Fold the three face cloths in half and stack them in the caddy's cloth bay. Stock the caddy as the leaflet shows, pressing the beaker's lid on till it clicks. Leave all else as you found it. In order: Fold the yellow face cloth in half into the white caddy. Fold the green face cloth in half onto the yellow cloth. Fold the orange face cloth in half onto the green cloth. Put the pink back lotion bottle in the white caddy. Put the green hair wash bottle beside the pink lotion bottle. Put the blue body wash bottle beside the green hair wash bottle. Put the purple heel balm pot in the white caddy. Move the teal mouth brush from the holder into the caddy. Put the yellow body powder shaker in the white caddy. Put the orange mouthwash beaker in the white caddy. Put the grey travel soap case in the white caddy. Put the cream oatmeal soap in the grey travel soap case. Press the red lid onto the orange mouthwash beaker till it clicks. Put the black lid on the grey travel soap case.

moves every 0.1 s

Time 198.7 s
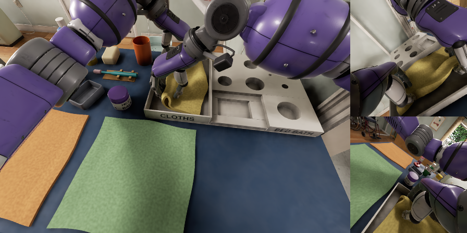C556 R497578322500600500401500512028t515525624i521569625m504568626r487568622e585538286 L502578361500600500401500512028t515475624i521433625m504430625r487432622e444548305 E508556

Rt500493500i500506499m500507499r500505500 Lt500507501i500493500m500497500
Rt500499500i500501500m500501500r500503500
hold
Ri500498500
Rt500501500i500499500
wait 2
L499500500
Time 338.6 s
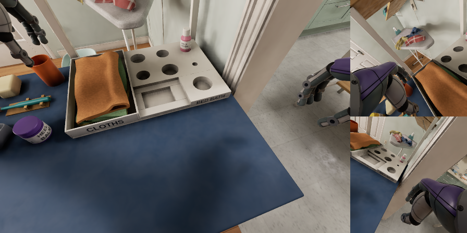C556 R567559292500600500478500598034t515522624i521571626m504571625r488572622e626525216 L423548323500600500524500403064t514493624i524414625m506414626r490460566e378527253 E508556

L448500478499487500500
L449500478500487500500e495472443
L448500477500486500500e500475445
L448499478500486500500e504479452
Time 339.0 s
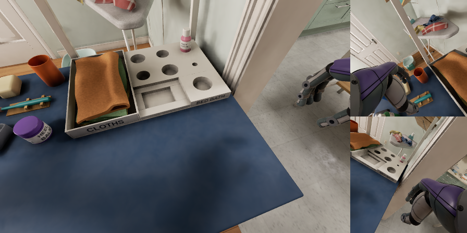C557 R566559291500600500479500598034t515522624i521571626m504571625r488572622e624525216 L400548314500600500542500409064t514493624i524414625m506414626r490460566e373515229 E508556

L448500478500487501500e507482457
L450501480500487501500e507488464
L453503481500487500500e507492471
L456506484500489500500e506495477
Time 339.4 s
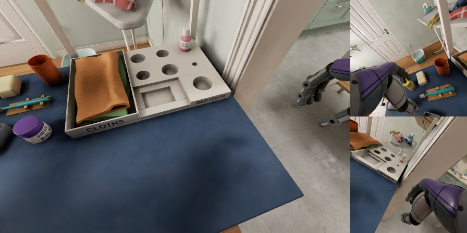C555 R569557293500600500478500598034t515522624i521571626m504571625r488572622e628523218 L383546307500600500559500419064t514493624i524414625m506414626r490460566e380507214 E508556

L460509487500490500500
L465512490500491501500
L471513492500492501500
L480514494500495500500
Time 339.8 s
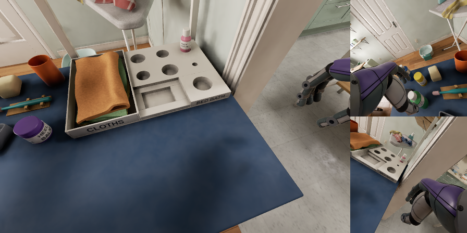C557 R566559291500600500479500598034t515522624i521571626m504571625r488572622e624525216 L366553301500600500568500426064t514493624i524414625m506414626r490460566e377508208 E508556

L487515496
L493516499
L496516500
L499516500
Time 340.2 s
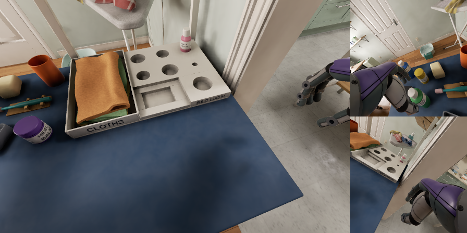C557 R566559291500600500479500598034t515522624i521571626m504571625r488572622e624525216 L363560301500600500568500427064t514493624i524414625m506414626r490460566e378508207 E508556

L500517499
L500518500
L500518500
L500518500e499504502
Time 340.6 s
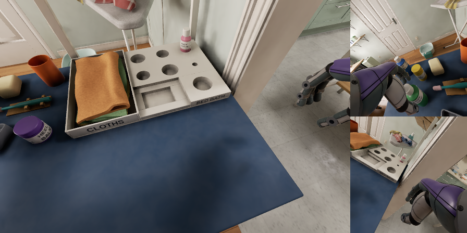C557 R566559291500600500479500598034t515522624i521571626m504571625r488572622e624525216 L363567301500600500568500427064t514493624i524414625m506414626r490460566e377508207 E508556

L500517500e498506502
L500511500
hold
hold
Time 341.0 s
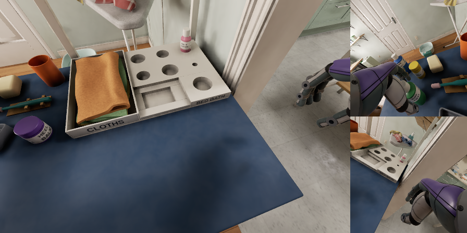C557 R566559291500600500479500598034t515522624i521571626m504571625r488572622e624525216 L363571301500600500568500427064t514493624i524414625m506414626r490460566e377510208 E508556

hold
Lt501494500i500505500m500505500
L500500500
Li500505500m500505500
Lt500496500i500505500m500505500
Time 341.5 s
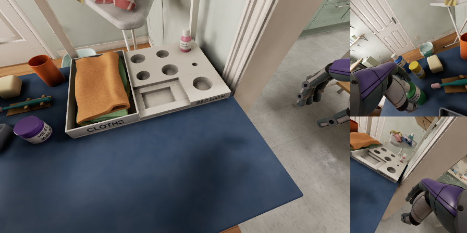C557 R566559291500600500479500598034t515522624i521571626m504571625r488572622e624525216 L363571301500600500568500427053t515487624i524419625m506419626r490460566e377510208 E508556

Lt500496500i500505500m500505500
Lt500496500i500505500m500506500
Lt500496500i500505500m500506500
Lt500496500i500505500m500506500
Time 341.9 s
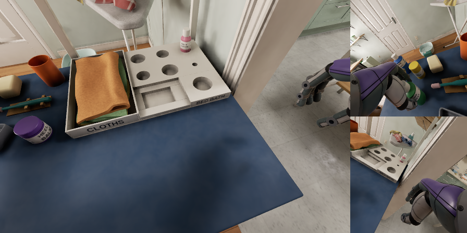C557 R566559291500600500479500598034t515522624i521571626m504571625r488572622e624525216 L363571301500600500568500427041t515482624i524426625m506426626r490460566e377510208 E508556

Lt500496500i500505500m500506500
Lt500496500i500505500m500506500
Lt500501500i500502500m500501500
Lt500492498i500503499m500504498
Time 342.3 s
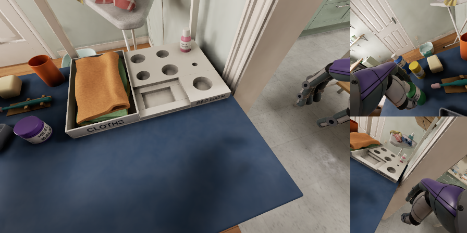C557 R566559291500600500479500598034t515522624i521571626m504571625r488572622e624525216 L363571301500600500568500427038t515482625i524429626m506430626r490460566e377510208 E508556

Lt501483497i499507499m500507497r500500497
Lt501476494i499510497m500510496
Lt501478495r500500497
Lt502478495i499511497m500512496r500500497
